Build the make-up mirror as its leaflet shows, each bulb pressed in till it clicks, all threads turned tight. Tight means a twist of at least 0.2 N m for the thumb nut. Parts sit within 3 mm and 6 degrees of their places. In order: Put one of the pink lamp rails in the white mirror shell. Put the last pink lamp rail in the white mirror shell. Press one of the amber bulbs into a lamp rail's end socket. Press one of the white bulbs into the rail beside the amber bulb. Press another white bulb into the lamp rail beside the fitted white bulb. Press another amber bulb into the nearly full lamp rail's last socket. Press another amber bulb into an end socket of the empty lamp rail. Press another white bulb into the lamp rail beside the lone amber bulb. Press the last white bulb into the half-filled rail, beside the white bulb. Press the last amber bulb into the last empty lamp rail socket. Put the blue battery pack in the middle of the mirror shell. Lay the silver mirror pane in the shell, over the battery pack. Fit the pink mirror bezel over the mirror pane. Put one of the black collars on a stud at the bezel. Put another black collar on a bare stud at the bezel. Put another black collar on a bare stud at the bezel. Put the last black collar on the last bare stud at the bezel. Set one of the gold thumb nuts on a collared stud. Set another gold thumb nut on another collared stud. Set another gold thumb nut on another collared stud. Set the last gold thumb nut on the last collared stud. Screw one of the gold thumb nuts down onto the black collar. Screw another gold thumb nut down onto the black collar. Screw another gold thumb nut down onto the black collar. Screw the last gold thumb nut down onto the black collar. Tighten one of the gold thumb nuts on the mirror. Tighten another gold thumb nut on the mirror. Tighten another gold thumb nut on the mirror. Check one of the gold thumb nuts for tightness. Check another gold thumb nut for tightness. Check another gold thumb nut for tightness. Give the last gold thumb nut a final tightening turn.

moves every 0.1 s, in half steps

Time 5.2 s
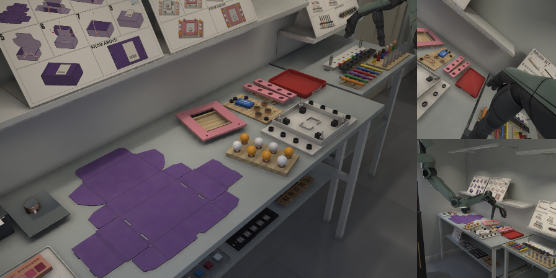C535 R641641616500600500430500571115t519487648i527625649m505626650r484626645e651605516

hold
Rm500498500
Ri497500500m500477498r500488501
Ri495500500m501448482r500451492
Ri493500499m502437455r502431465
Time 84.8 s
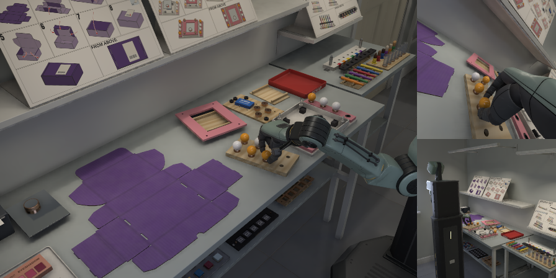C535 R540697511488596525460472587013t520533649i521579650m508552589r487548580e638692476

Rt502518495i503480494m500500496r500500496
Rt503526491i505473490
R500498500i504474491m500500496r500500496
R500486500t503527491i504474491m500500496r500500497
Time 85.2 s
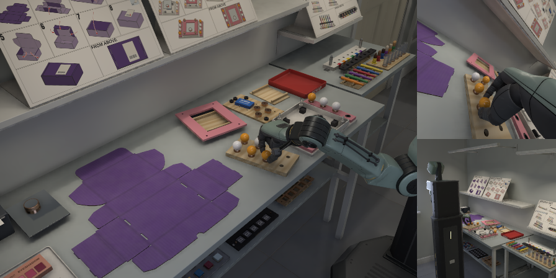C535 R540697511488596525460472587011t520535648i521577650m508553584r487549575e638692476

R502472500m500500496r500500497
R509456506i504473490m500500496r500501497
R521446516
R545458533500510498500m500500496r500501497
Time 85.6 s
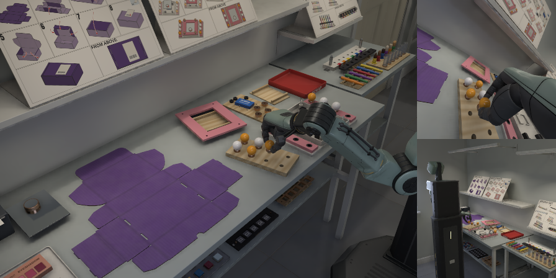C535 R544687513488596525460472587011t519535648i521577650m508553580r487549571e636691476

R564480549500518498500
R576494558500520500500t504527491m500501497r500501497
R582500561500522500500
R584500561500522498500
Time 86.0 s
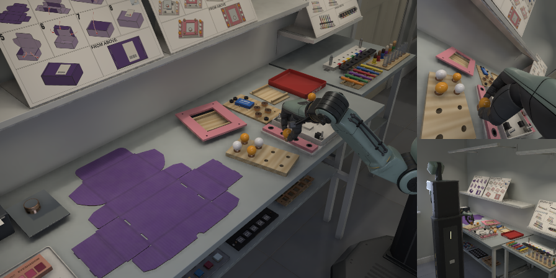C535 R561685526492596526474473593011t519535648i521577650m508554576r487551568e642693479

R584500561500520498500r500501499
R584500563500520498500
R584500563500522498500
R584502563502522498500
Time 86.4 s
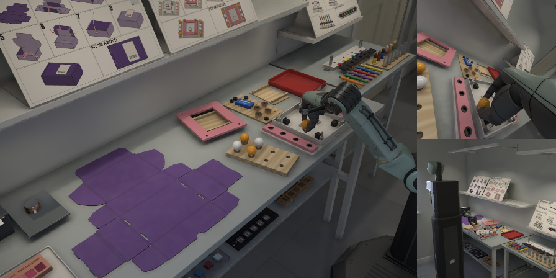C535 R579685540496596526489473596011t520535648i521576650m508554576r487551567e650695482

R584502563502520498500
R582500561502520498500
R584500561500522498500
R582500563500522498500
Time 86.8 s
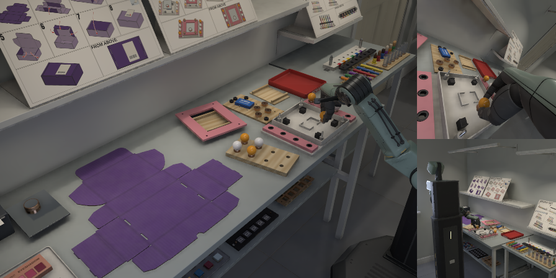C535 R597685554501596527503473596011t520535648i521576650m508554576r487551567e657697484

R584500563502520498500
R584500563502520498500
R582500561502522498500
R575504557502522498500
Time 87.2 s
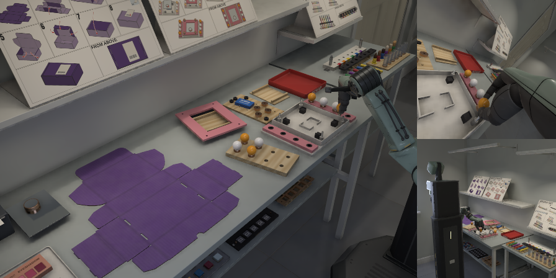C535 R615685568505596526518473595011t520535648i521576650m508554576r487551567e661697485

R564508549502520498500
R546512535
R530516522502504498500
R516512511
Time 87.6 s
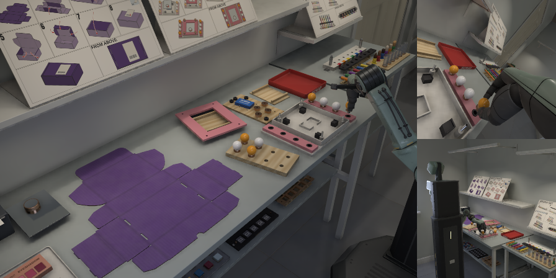C535 R624688575507596526525473593011t520535648i521576650m508554576r487551567e664697485

hold
R498500500500500500500
hold
R500500500
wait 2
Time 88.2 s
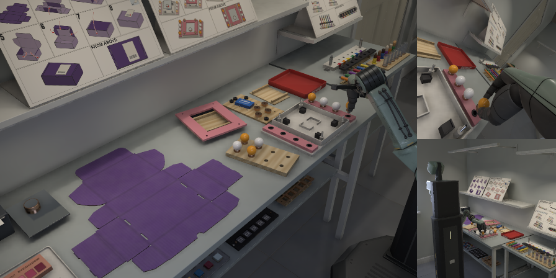C535 R624688575507596527525473593011t520535648i521576650m508554576r487551567e664697485

R500510498
R500520498
R500520498
R498516498
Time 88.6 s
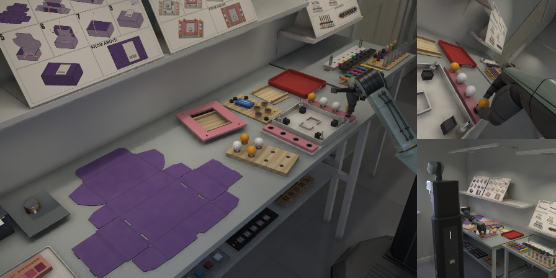C535 R625692575507596526525473593011t520535648i521576650m508554576r487551567e666698483

R498510498
R500504500
hold
Rt505527491i505474491
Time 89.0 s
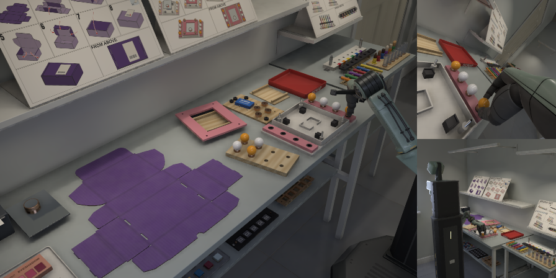C535 R624693575507596527525472593011t520535648i521576650m508554576r487551567e667698482

hold
R500504500
R500508500
R500510500
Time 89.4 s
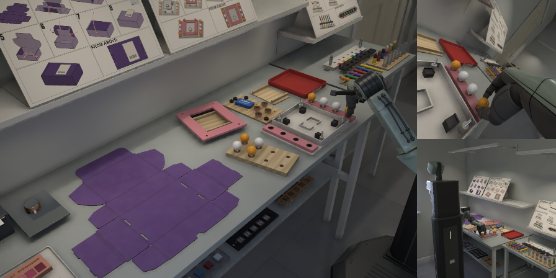C535 R625694575507596527525472593011t520535648i523576650m508554576r487551567e667698482

R500512500
R498516500
R498520500
R500522500
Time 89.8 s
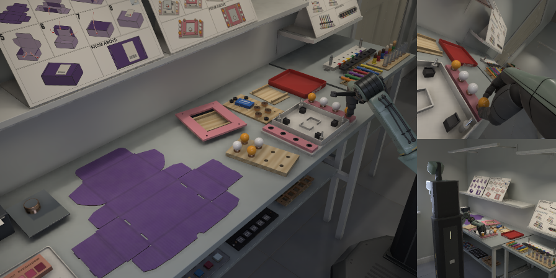C535 R625694575507596528525472593011t520536648i523577650m508554576r487551567e668698481

R498524500t502525491i502473489
R498500502498500500500
hold
hold
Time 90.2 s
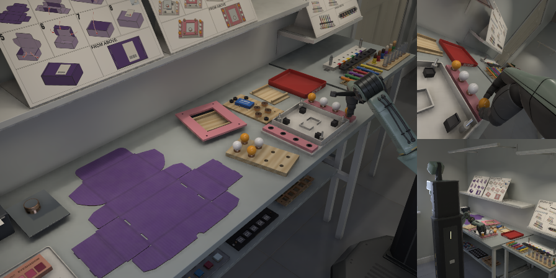C535 R624694575507596527525472593011t518535648i521576649m508554576r487551567e668698481

Ri504475491
hold
hold
Rt503517496i503484496
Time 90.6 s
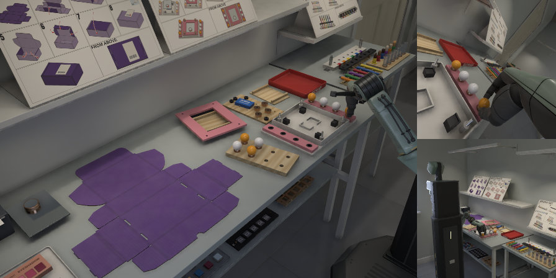C535 R624694575507596527525472593012t518535648i521577650m508554576r487551567e668698482

Rt500503499i500497499
Rt500499500i500501500
hold
Rt500499500
Ri500501500
Rt500496500i499503500
Rt501492500i499508500m500499505r500498505
Rm500500507r500497507
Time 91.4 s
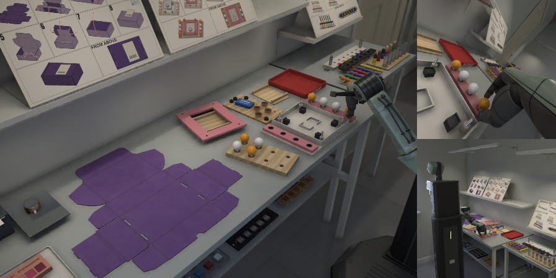C535 R624694575507596527525472593020t518529648i520583650m508553577r487551569e668698482

Rt501497500i500504500m500500507r500498509
Rm500500507r500499507
Rm500500503
Rm500500503r500500502
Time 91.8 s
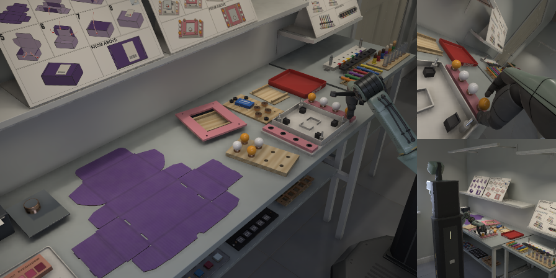C535 R624694575507596527525472593025t519526648i520587650m508553587r487548579e668698482

Rm500500503r500500501
Rr500500501
Rm500500502
R500494500
R500478500
R493460495
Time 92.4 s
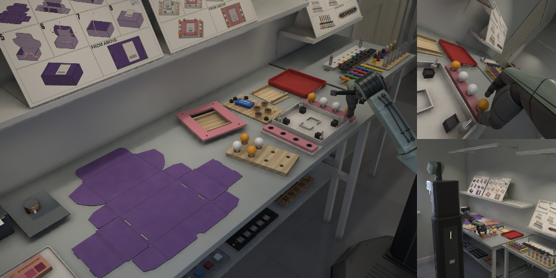C535 R624692575507596527525472593025t519526648i520587650m508553589r487548580e667698483

R474448485500496500500
R452452474500492500500
R430474460498488500500
R416494451498486500500
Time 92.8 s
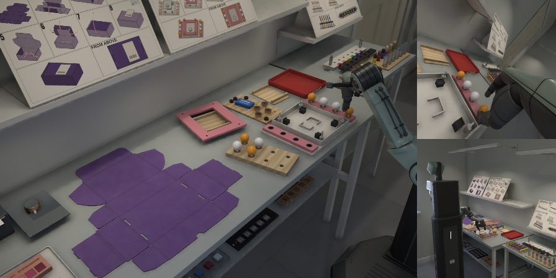C535 R615683569505596527520472594025t519526648i520587650m508553589r487548580e659697487

R410500448500486500500
R410500448500486500500
R410500448498486500500
R408502448498486500500
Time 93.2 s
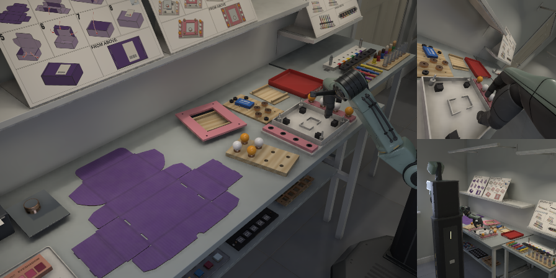C535 R595683557503596528510472595025t519526648i520587650m508553589r487548580e652696486

R408502450498486502500
R410500448498484502500
R410500448500484502500
R410500448500486502500
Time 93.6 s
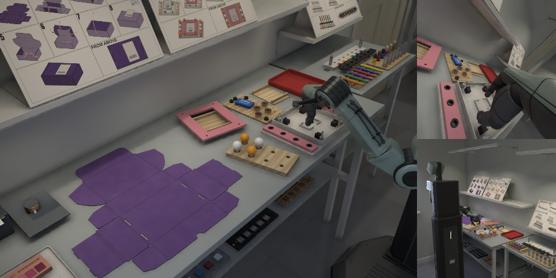C535 R575683545500596528499472596025t519526648i520587650m508553589r487548580e643693485

R410500450498486502500
R410500450498484502500
R408500448500484502500
R410500448500486502500
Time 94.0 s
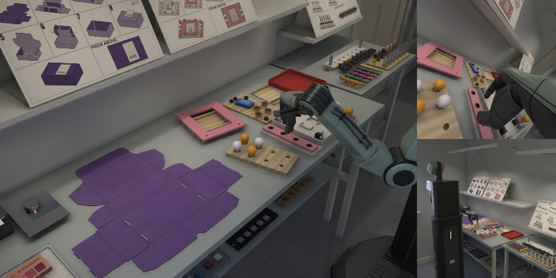C535 R555683534497596528489472595025t519526648i520587650m508553589r487548580e632690482

R410500448500486502500
R412502450500484500500
R415504453498482500500
R428508460498486502500
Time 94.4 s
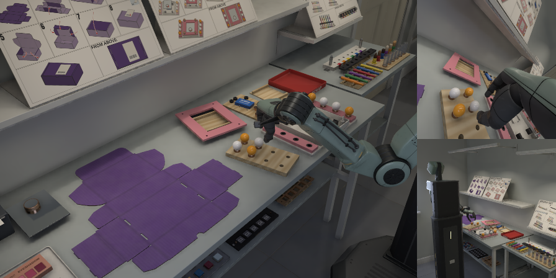C535 R536684522495596527478472594025t519526648i520587650m508553589r487548580e622685478

R450514472500492502500
R472516484
R489510494
hold
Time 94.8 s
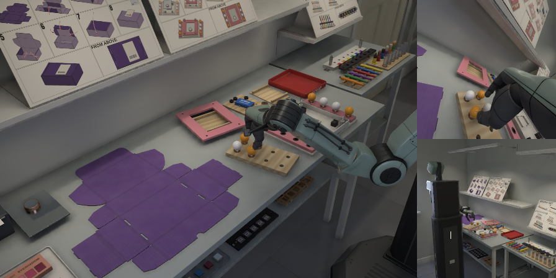C535 R529686518494596527475472593025t519526648i520587650m508553589r487548580e619683477

hold
hold
hold
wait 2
R500512500
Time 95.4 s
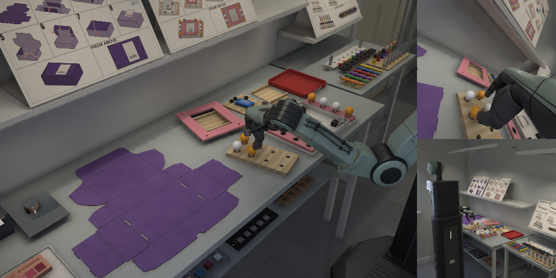C535 R529686518493596527475472593025t519526648i520587650m508553589r487548580e619683477

R500526500
R500536500
R500540500
R500534500
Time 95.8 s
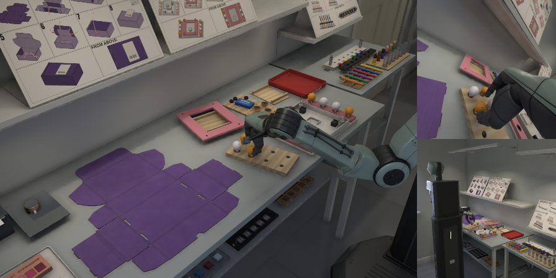C535 R529694518493596527475472593025t519526648i520587650m508553589r487548580e622685477

R500524500
R500512500
hold
hold
hold
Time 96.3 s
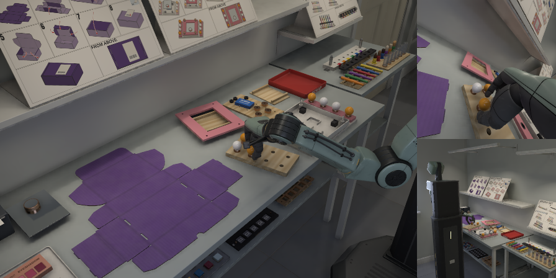C535 R529697518493596527475472593025t519526648i520587650m508553589r487548580e623685477

Rt501504500i500496500
hold
Ri500496500
Rt500503500i500496500
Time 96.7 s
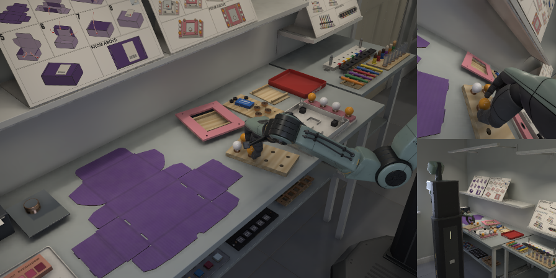C535 R529697518493596527475472593019t520530648i520583650m508553589r487548580e623685477

Ri500496500
Ri500496500
Rt500503500i501496500
Ri501496500
Rt500499501i499500500
